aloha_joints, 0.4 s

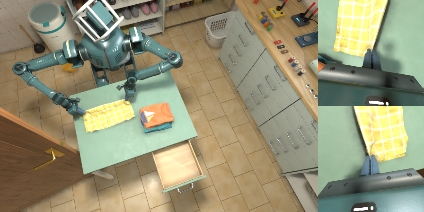R joints 95 86 -109 128 -85 55 -60, 359 -266 845, 18 42 -89, 97 7 23, 2. L joints 104 38 -118 136 -118 50 20, 337 47 846, 24 -38 -90, -97 -7 -23, 2. Torso joints 316. Base. Camera 1015 108 2184, -39 10 -92, 26 97 0
[1.807, 0.659, -2.052, 2.376, -2.063, 0.876, 0.342, 0.02, 1.667, 1.504, -1.898, 2.231, -1.478, 0.954, -1.045, 0.02, 0.316, 0.000, 0.000, 0.000]

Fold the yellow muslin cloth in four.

[1.738, 0.655, -2.077, 2.441, -2.232, 0.909, 0.463, 0.01, 1.620, 1.580, -1.934, 2.285, -1.521, 0.888, -1.085, 0.00, 0.315, 0.000, 0.000, 0.000]
